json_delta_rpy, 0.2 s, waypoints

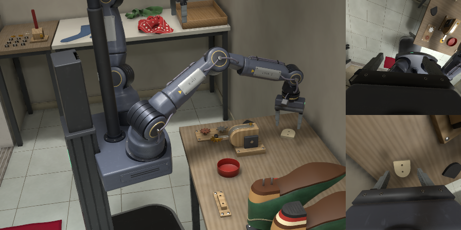R 654 -207 55, 0 0 -100, -73 68 0, 76. L 340 165 464, 0 0 -100, 0 -100 0, 110. Base. Camera -251 -1455 990, 27 82 -50, 94 -35 -7

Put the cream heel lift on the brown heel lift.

{"right": {"position": {"x": -1.3, "y": -6.0, "z": 0.2}, "rotation": {"roll": 0.0, "pitch": 0.1, "yaw": -0.5}}, "left": {"position": {"x": 0.1, "y": 0.1, "z": 0.0}, "rotation": {"roll": 0.0, "pitch": -0.1, "yaw": 0.0}}, "base": {"forward": 0.1, "left": 0.0, "turn_left": 0.0}}
